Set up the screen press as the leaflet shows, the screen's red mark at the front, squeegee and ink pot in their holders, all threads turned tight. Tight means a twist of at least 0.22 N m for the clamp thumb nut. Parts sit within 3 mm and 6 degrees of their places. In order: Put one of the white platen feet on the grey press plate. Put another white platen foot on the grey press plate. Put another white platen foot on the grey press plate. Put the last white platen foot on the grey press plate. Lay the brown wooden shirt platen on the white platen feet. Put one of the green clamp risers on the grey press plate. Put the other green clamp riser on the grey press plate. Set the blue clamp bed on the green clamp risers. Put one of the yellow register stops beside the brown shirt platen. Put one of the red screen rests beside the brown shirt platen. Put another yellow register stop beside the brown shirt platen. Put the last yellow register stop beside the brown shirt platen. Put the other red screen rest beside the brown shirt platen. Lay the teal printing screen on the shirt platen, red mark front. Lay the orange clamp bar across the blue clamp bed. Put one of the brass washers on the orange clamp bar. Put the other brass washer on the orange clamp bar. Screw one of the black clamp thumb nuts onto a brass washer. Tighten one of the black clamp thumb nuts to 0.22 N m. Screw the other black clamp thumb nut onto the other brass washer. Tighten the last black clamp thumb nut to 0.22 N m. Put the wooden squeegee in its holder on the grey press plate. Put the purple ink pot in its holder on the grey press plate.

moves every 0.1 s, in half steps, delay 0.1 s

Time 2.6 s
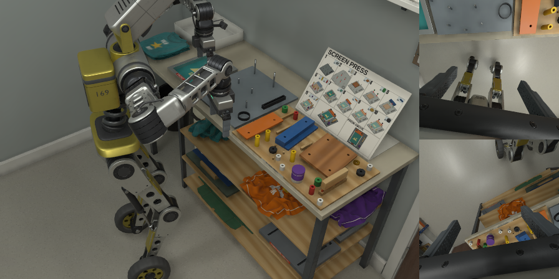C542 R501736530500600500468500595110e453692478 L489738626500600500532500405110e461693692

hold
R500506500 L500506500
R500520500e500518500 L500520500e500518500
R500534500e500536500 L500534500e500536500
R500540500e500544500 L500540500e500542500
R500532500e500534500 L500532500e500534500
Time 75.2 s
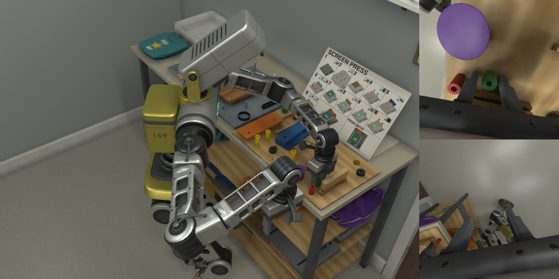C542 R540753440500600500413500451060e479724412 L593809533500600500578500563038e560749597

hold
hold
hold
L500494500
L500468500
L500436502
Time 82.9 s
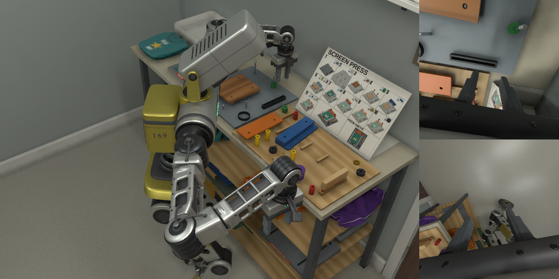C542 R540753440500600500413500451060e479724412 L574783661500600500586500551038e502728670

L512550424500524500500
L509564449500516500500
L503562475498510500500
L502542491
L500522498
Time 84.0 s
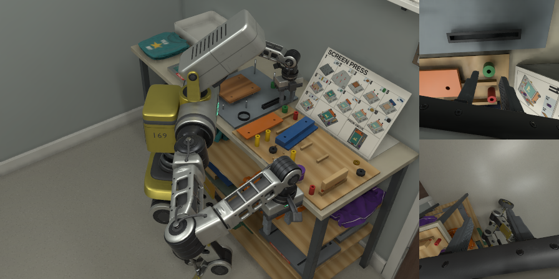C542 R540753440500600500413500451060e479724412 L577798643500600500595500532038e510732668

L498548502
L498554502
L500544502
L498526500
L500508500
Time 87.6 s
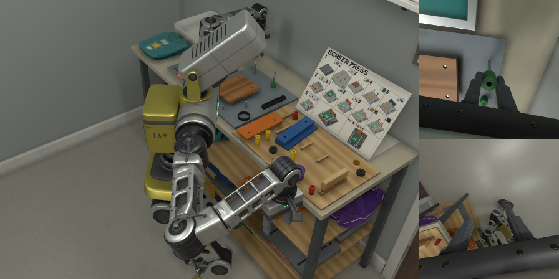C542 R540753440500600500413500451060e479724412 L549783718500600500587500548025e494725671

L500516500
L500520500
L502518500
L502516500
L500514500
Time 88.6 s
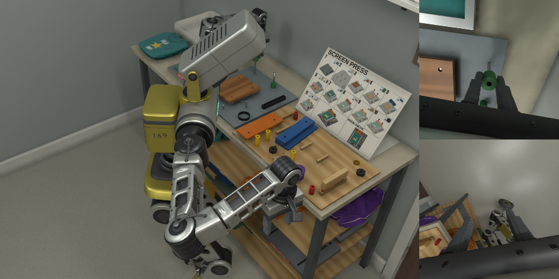C542 R540753440500600500413500451060e479724412 L549789718500600500587500549025e495725671

L500540500
L500538500
L500538500
L500538500
L500538500
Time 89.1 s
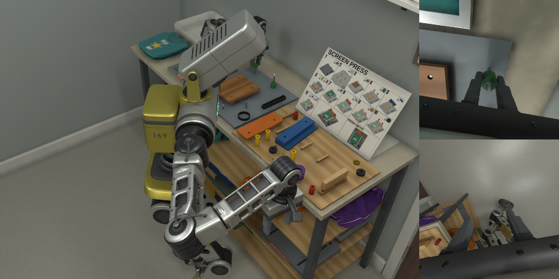C542 R540753440500600500413500451060e479724412 L549799718499600500587500549025e497727671

L500536500
L500532500
L500528500
L500516500
L500504500500500500510
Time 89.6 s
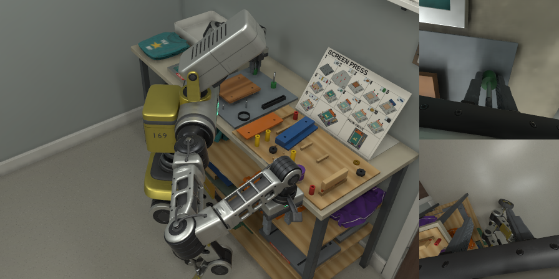C542 R540753440500600500413500451060e479724412 L549808718500600500587500548025e500729671

L500500500500500500509
hold
hold
L500496500
L500470500
L500438500
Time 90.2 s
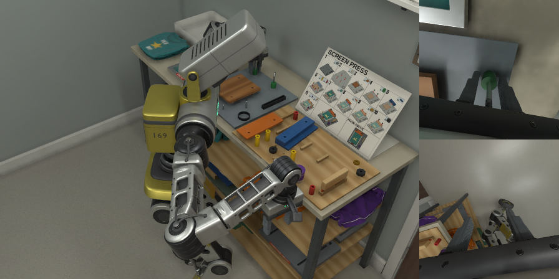C542 R540753440500600500413500451060e479724412 L549808718500600500587500548034e500729671

L500410500
L503404493500496500527
L512428461500482500500
L524460423500464500500
L534482401500454500500e472490502
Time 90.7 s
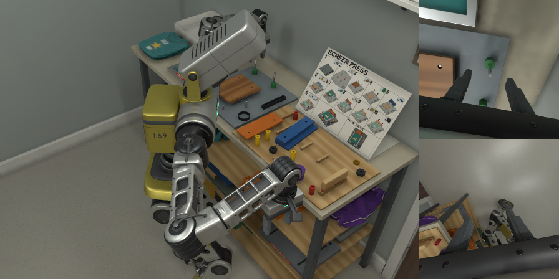C542 R540753440500600500413500451060e479724412 L550788715500600500585500553061e493724671

L535494396500450500500e482498500
L535500396500450500500
L535502396498450500500
L536502394498450498500
L534502394500450498500
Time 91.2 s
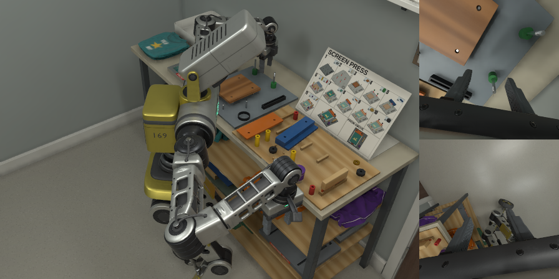C542 R540753440500600500413500451060e479724412 L559785688500600501554499584061e489723671

L535500396500450500500
L535500396498450500500
L535502396498450500500
L535500396500450500500
L535500396500450500500
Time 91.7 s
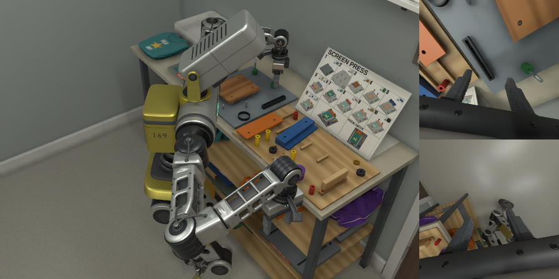C542 R540753440500600500413500451060e479724412 L568785660500600501511499599061e497726671

L535500396500450498500
L535500396500450498500
L535500396498450500500e575520476
L535500396498450500500e576514471
L533502399500450500500e576516465
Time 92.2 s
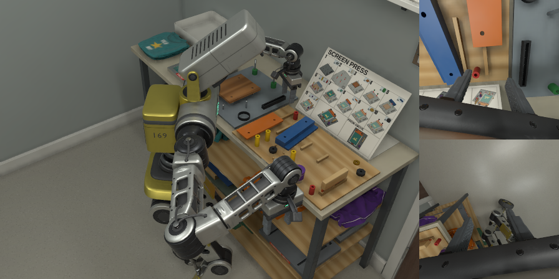C542 R540752440500600500413500451060e479724412 L577785632500600501466499594061e514732667

L532510403500452500500e573524460
L530518414500458498500
L520526442500472498500
L510526469500484500500
L502518489
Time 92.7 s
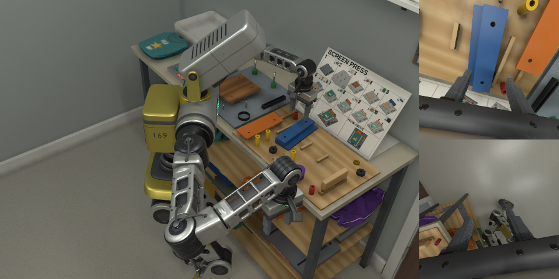C542 R540753440500600500413500451060e479724412 L585789609500600501433499574061e532737657

hold
hold
hold
hold
L502522500
L502546500498500498500
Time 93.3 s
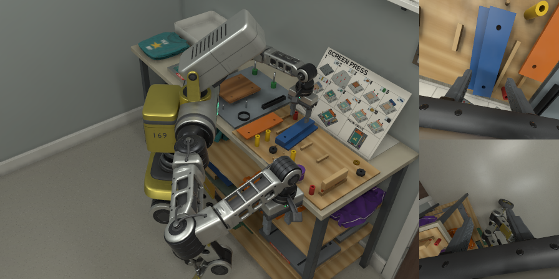C542 R540753440500600500413500451060e479724412 L585791607500600501431499572061e532738656

L500558500
L500554502
L500544500
L502532500
L500516500
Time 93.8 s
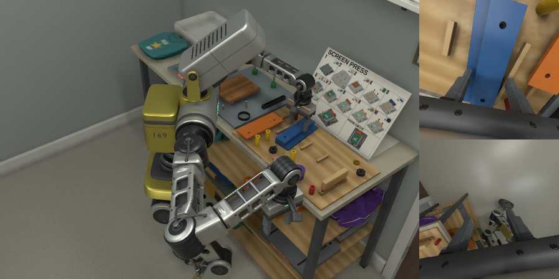C542 R540753440500600500413500451060e479724412 L585804607500600500431500572061e532743656

L500504500500500500474
hold
L500500500
hold
L500496500
L500470500
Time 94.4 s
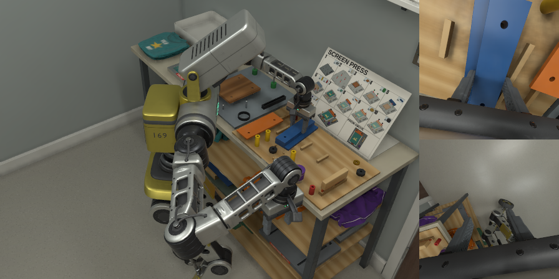C542 R540753440500600500413500451060e479724412 L585806607501600500431500572049e532743655

L500436502
L499408506500504498500
L496398517500512500500
L488410548500524500500
L481434574500538500500
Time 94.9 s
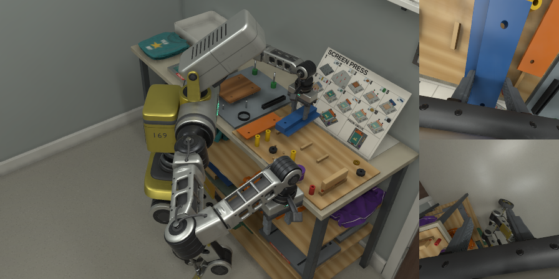C542 R540753440500600500413500451060e479724412 L585787610501600500436500577049e531738657

L476464595500548500500
L473484602500554500500
L471496604500556502500
L471496604500556502500
L471496604500556500500
